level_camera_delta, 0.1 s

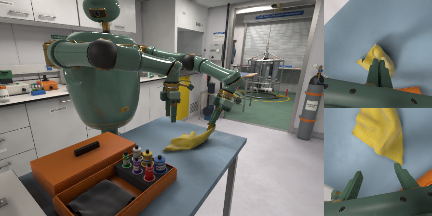R 38 266 753, -1 100 -1, 26 0 -97, 70. L 235 303 783, -37 93 -5, 12 0 -99, 3. Base. Camera 391, 0 29 96, 100 0 0

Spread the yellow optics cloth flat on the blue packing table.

R524506545500509499500 L503502501500500500497 B500500500
